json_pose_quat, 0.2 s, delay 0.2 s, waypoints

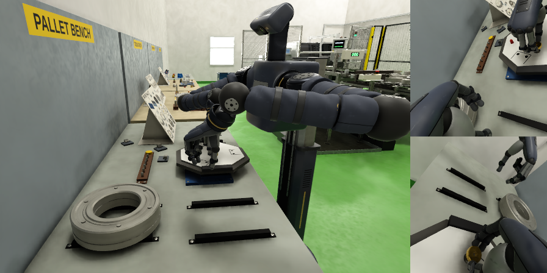R 336 78 101, 0 0 -100, 50 87 0, 23, tips 15 28 124, 24 66 126, 6 65 125, -10 42 56, -22 42 51. L 440 310 172, 0 0 -100, -58 82 0, 39, tips 15 -20 125, 23 -74 126, 6 -74 126, -10 -40 66, -21 -39 59. Base. Camera 603 918 463, -25 -91 -32, -96 27 0
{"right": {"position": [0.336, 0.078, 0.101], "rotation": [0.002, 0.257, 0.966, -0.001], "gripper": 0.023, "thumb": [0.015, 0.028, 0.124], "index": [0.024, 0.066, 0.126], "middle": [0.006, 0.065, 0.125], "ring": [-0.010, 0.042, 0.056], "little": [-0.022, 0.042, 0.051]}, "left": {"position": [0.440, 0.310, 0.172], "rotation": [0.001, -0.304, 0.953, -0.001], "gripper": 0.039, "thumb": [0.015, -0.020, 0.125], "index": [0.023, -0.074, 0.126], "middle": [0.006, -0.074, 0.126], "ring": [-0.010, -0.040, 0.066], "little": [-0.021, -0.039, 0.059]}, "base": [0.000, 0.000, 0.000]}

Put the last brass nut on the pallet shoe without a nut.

{"right": {"position": [0.336, 0.077, 0.101], "gripper": 0.008, "thumb": [0.016, 0.043, 0.120], "index": [0.023, 0.057, 0.123], "middle": [0.006, 0.058, 0.122], "ring": [-0.011, 0.043, 0.056], "little": [-0.021, 0.041, 0.052]}, "left": {"position": [0.440, 0.311, 0.173], "rotation": [0.003, -0.301, 0.954, 0.000], "gripper": 0.040, "thumb": [0.015, -0.019, 0.125], "index": [0.023, -0.075, 0.126], "middle": [0.007, -0.074, 0.126]}, "base": [0.000, 0.000, 0.001]}
